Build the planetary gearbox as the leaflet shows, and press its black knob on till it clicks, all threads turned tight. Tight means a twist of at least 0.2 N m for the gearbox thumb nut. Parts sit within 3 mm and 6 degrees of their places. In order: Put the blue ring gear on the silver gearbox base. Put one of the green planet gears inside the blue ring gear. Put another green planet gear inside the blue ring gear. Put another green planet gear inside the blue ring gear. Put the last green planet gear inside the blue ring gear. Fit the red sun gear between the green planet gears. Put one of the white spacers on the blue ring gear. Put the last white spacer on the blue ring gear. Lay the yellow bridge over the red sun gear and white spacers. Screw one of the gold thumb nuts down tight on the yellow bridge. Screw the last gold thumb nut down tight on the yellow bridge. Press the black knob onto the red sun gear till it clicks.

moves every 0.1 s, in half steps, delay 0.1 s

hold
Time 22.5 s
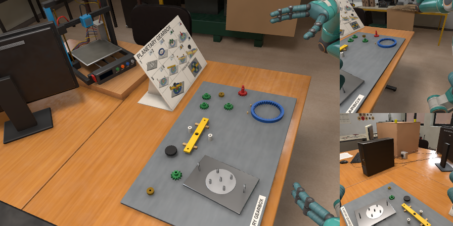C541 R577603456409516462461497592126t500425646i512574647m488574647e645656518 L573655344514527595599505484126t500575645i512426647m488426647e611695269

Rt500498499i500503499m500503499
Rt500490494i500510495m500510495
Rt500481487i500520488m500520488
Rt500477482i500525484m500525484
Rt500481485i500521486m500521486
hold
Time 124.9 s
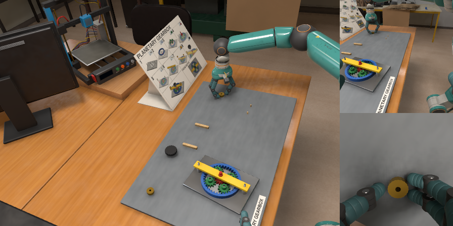C541 R534705514500600500401500483025t500479645i512520647m488520647e604633490 L539655327523527594597505475126t500575645i512426647m488426647e570695248

Rt500505500i500495500m500494500
Rt500505500i500495500m500494500
Rt500501500i500499500m500498500
Rt500505498i500497498m500496498
Rt500509496i500494497m500493497
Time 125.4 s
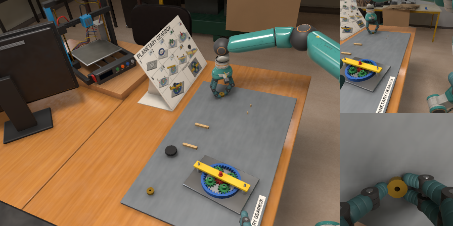C541 R534705514500600500401500483018t500481646i512516647m488516648e604633490 L539655327523527594597505475126t500575645i512426647m488426647e570695248

R500498500t500512495i500491497m500491496
R500480500i500492497
R499458498m500491496
R499434488
R500422475500496500500m500491497
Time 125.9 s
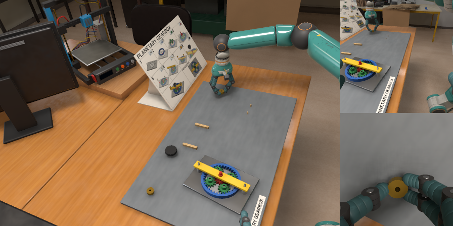C541 R534697513500600500401500483015t500483645i512516646m488515646e605630490 L539655327523527594597505475126t500575645i512426647m488426647e570695248

R500436463500476500500
R502464452499452498500
R499486436499436498500
R499496426500430500500
R499500419500428500500e510488499
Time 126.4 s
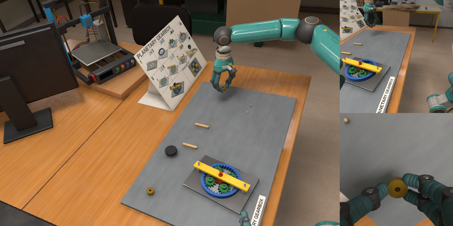C541 R534688498500600500418500443016t500483645i512516646m488515647e608626490 L539655327523527594597505475126t500575645i512426647m488426647e570695248

R500500415500428500500
R499500413500428500500
R499500413500428500500
R499500413500428500500
R499500411500428500500
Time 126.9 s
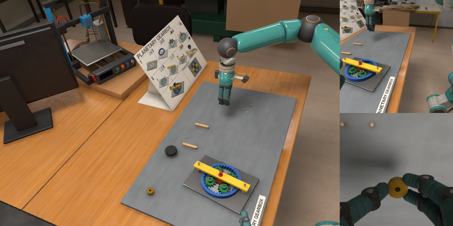C541 R534688475500600501471501404016t500483645i512516646m488515647e607625490 L539655327523527594597505475126t500575645i512426647m488426647e570695248

R499500411499428498500
R499500413498428499500
R500502415498428501500e468504490
R499502413500428500500
R499500413500428500500
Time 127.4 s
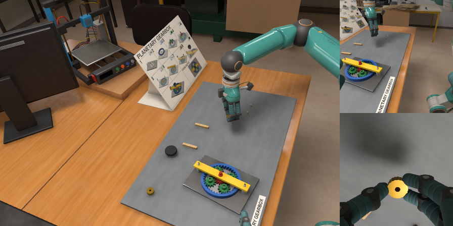C541 R534688451500600500538500407016t500483645i512516646m488515647e599628488 L539655327523527594597505475126t500575645i512426647m488426647e570695248

R499500413500428500500
R499500413500428500500
R499500413500428500500
R499500411498428501500e444510469
R499500413498428501500
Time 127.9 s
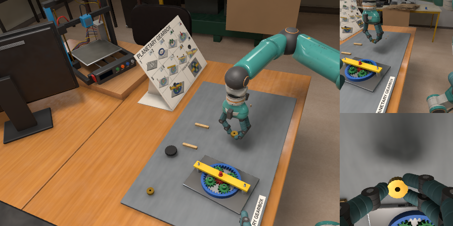C541 R534688428500600500588500452016t500483645i512516646m488515647e585632482 L539655327523527594597505475126t500575645i512426647m488426647e570695248

R499500413500428500500
R499500413500428500500
R501502413500428500500
R501502413500428500500
R499500413500428500500e443506443
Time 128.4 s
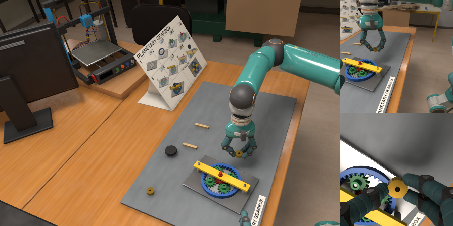C541 R534688405500600500599500517016t500483645i512516646m488515647e570636470 L539655327523527594597505475126t500575645i512426647m488426647e570695248

R499500413500430500500e447502440
R499500419498436501500
R500500430498442501500
R501500448500456500500
R499500467500472500500
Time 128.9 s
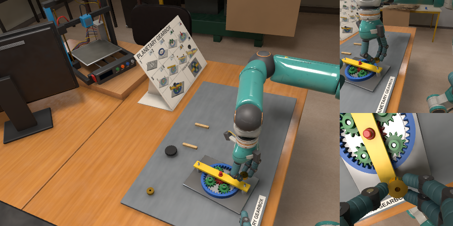C541 R533689385500600500575500567016t500483645i512516646m488515647e558637455 L539655327523527594597505475126t500575645i512426647m488426647e570695248

R500500484500486500500
hold
hold
hold
R500502500
R500506500501500496500
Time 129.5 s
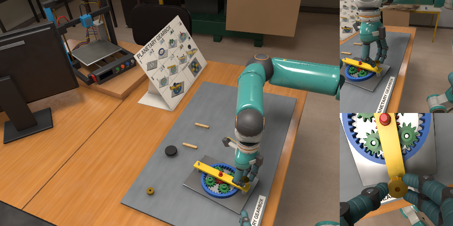C541 R533689383500600500570500571016t500483645i512516646m488515647e557637453 L539655327523527594597505475126t500575645i512426647m488426647e570695248

R500510500
R500512500
R500512500
R500510500
R500510500
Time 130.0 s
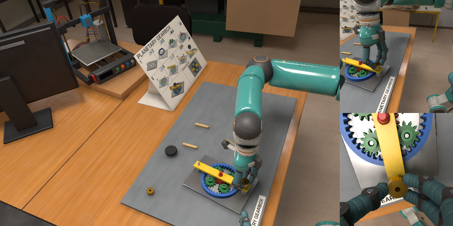C541 R533692383502600500570498571016t500483645i512516646m488515647e557639453 L539655327523527594597505475126t500575645i512426647m488426647e570695248

R500510500
R500510500
hold
R500498500
hold
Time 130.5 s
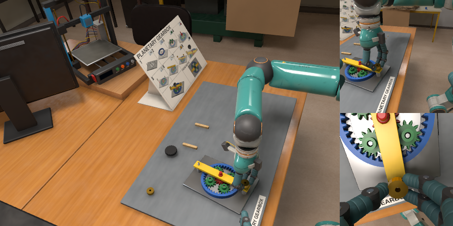C541 R533693383502600500570498571015t500483645i512516646m488515647e557639453 L539655327523527594597505475126t500575645i512426647m488426647e570695248

R500500500
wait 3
R500500500501522498500t500512495i500491497m500489496
R500500500502546499500t500514494i500490497m500487495
R500500500502574499500t500515494
R500500500502598499500i500489497
